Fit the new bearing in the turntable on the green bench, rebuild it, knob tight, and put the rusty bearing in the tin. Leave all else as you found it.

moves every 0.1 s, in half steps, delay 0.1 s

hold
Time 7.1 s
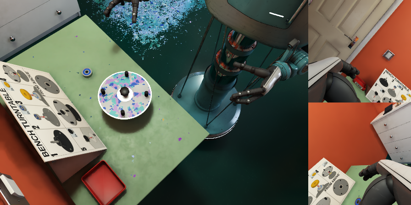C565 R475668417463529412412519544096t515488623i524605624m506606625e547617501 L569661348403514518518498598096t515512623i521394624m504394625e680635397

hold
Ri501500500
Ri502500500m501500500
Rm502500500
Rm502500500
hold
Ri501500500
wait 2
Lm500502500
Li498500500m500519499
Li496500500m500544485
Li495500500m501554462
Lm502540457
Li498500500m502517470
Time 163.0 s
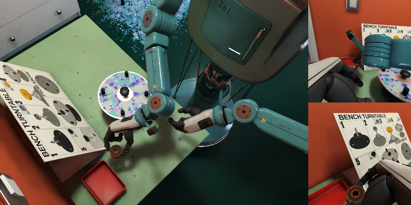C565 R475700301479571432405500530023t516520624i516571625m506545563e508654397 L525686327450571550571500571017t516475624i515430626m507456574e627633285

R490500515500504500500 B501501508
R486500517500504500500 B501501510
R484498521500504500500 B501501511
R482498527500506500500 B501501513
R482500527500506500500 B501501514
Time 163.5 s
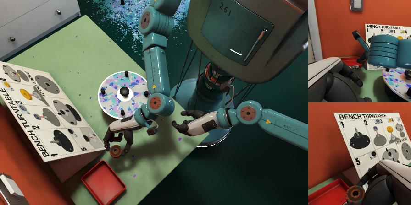C565 R475700301479571432404500529023t516520624i516571625m506545563e506656397 L528686324448571548568500573017t516475624i515430626m507456574e631633286

R478500529500506500500 B502501515
R476500532500508500500e481504523 B502501517
R473500535500508500500 B502502518
R474498536500508500500 B502502519
R474500538500508500500 B502502520
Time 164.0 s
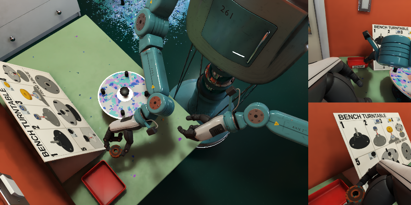C565 R474700301479571432405500530023t516520624i516571625m506545563e502657397 L532686320445571545564500577017t516475624i515430626m507456574e638633288

R471500541502510501500 B502501521
R468500544500510500500 B502502522
R468500543500510500500 B502502523
R469500544500510500500e480504532 B502502523
R466498545500510500500e477502532 B502502523
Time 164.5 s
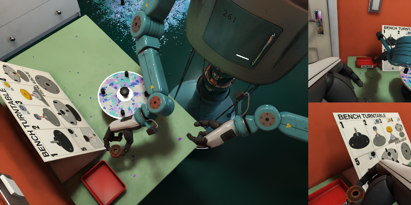C565 R475700301479571433405500530023t516520624i516571625m506545563e499660397 L540686314442571540557500582017t516475624i515430626m507456574e647633291

R467500546500510500500e479504535 B502502524
R466500545500510500500e483504535 B502502524
R467500546500510500500e482502535 B502502524
R468500546500510500500 B502502524
R467500546500510500500 B503502524
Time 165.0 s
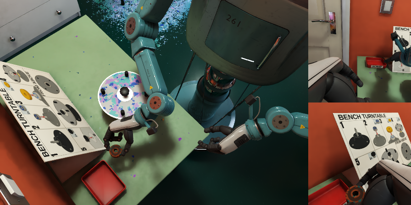C565 R475700301479571432405500530023t516520624i516571625m506545563e494661396 L548686308438571535549500587017t516475624i515430626m507456574e657633295

R467500547501510501500 B503502523
R468500545501510501500 B502502523
R469500543500510500500 B502502523
R471498542500510500500e481496530 B502502522
R472500540500510500500e479496528 B502501521
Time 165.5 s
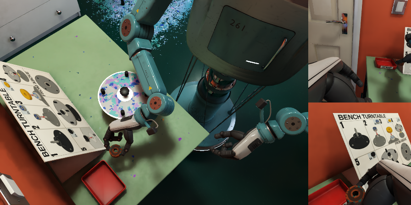C565 R474700301479571433405500530023t516520624i516571625m506545563e490661395 L557686304436571529541500591017t516475624i515430626m507456574e667633300

R471500537500508500500 B502501520
R473500537500508500500 B502502519
R474500535500508500500 B502502518
R477500533500508500500 B501501517
R477500529500508500500 B501501516
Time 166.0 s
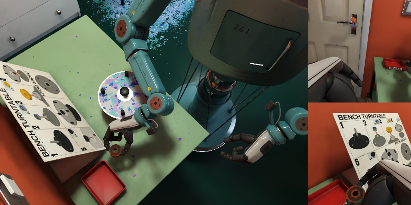C565 R474700301479571433405500530023t516520624i516571625m506545563e486660394 L564686300433571524534500594017t516475624i515430626m507456574e674633305

R481500528500506500500 B501501515
R483500524500504500500 B502501513
R483498521500504500500 B502501511
R486500519500504500500 B501501510
R488500515500504500500 B500501508
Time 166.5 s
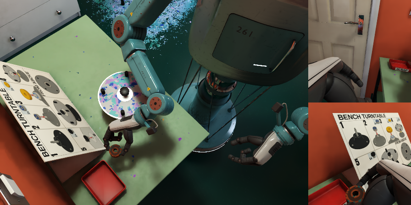C565 R474700301479571433405500530023t516520624i516571625m506545563e484660393 L570686298432571521529500596017t516475624i515430626m507456574e679633309

R492498513500504500500e492494505 B500501507
R492500510 B501500505
R494500506 B501500503
hold
hold
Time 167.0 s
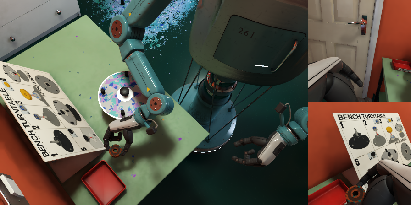C565 R474700301479571433405500530023t516520624i516571625m506545563e482659392 L572686297432571519527500596017t516475624i515430626m507456574e681633311

R508502486500502500500
R510506468500504500500
R508510448500508500500
R499516434500510500500
R486520424500514500500
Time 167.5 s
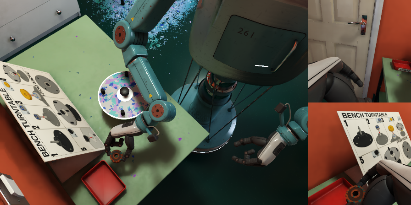C565 R475701295477571433406500533023t516520624i516571625m506545563e486660386 L572686298432571519527500596017t516475624i515430626m507456574e681633311

R473520420500514500500e539488412
R464518431500514500500e530480420
R459514450498512501500t500518496e520478438
R465510470500508500500
R472504482500504500500
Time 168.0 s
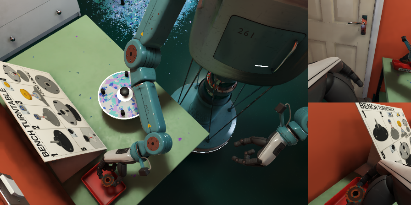C565 R468706277469571437410500544023t516520624i516571625m506545563e496657366 L572686297432571519527500596017t516475624i515430626m507456574e681633311

R484502493
hold
R498500501
hold
R499502498
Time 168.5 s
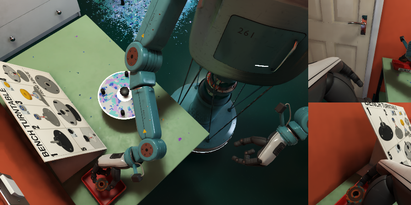C565 R464707275468571437411500546022t515520624i516571625m506545563e496656363 L572686298432571519527500596017t516475624i515430626m507456574e681633311

R496512498t502518496
R493522500
R493532500
R496534500
R497532499
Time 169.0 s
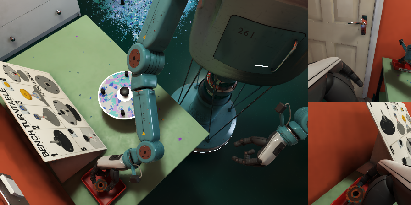C565 R463713275468571437411500546022t515520624i516571625m506545563e498656361 L572686298432571519527500596017t516475624i515430626m507456574e681633311

R500526500
R500522500
R500516500t502514497i501487497
R500508500t501505499i500495499
R500502500t500499500i500501500
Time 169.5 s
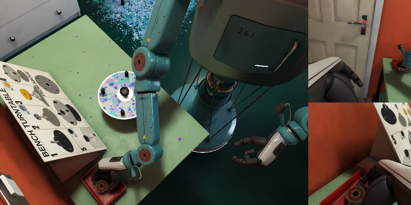C565 R463719274468571437411500546023t516520624i516571625m506545563e502655358 L572686298432571519527500596017t516475624i515430626m507456574e681633311

Rt500499500
Rt500498500i501502500
Rt500498500
Rt500495500i500506500m500500502
Rm500499506
hold
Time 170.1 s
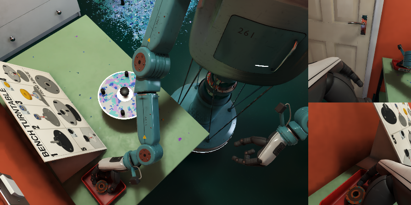C565 R463719274468571437411500546031t515515624i516577625m506544564e502655358 L572686298432571519527500596017t516475624i515430626m507456574e681633311

Ri499502500m500500506
Rm500500506
hold
hold
R501484502m500500501 Lt499502500i500498500
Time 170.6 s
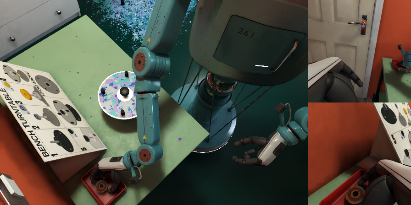C565 R463719274468571437411500546034t515513624i515580625m506543573e502655358 L572686298432571519527500596017t516475624i515430626m507456574e681633311

R503464505 Lt499508500i500493500
R505450508 Lt499513500i500488500
R511446510t500497500i500503500 Lt500515500i500485500
R528448515500494500500t500494500i500507500
R547450527500488500500e470512547
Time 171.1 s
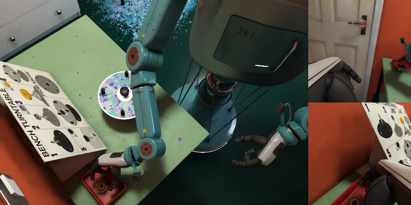C565 R465708276468571437411500545036t515512624i515582625m506543574e497657364 L572686298432571519527500596038t515489624i515416626m507456574e681633311

R549448547500484500500e459510566
R540448564500480500500e450506578 Lt500501500
R525452570500480500500e448500580
R510460565500484500500e453492572
R497470549500488500500
